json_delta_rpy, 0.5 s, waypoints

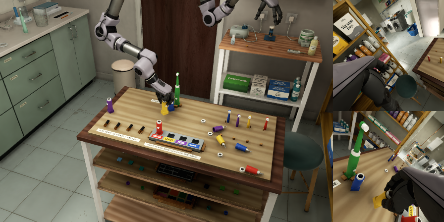R 300 -296 129, 0 0 -100, 87 50 0, 19, tips 15 29 124, 22 63 125, 5 64 125, -12 43 55, -28 40 51. L 520 278 461, 0 0 -100, -100 0 0, 96, tips 15 12 123, 26 -105 124, 5 -106 125, -16 -106 122, -40 -102 103. Base. Camera 1124 -1227 953, -54 62 -58, 75 66 0

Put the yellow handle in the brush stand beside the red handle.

{"right": {"position": {"x": 94.0, "y": -61.9, "z": -1.3}, "rotation": {"roll": 0.1, "pitch": -0.4, "yaw": -35.3}, "grip": 0.05, "thumb": {"thumb_x": 2.2, "thumb_y": 19.9, "thumb_z": -6.7}, "index": {"index_x": -1.0, "index_y": -11.4, "index_z": -3.6}, "middle": {"middle_x": 0.0, "middle_y": -9.2, "middle_z": -3.8}, "ring": {"ring_x": 0.2, "ring_y": -0.4, "ring_z": 0.3}, "little": {"little_x": 0.2, "little_y": 0.1, "little_z": -0.1}}, "base": {"forward": 0.1, "left": 0.0, "turn_left": 0.0}}
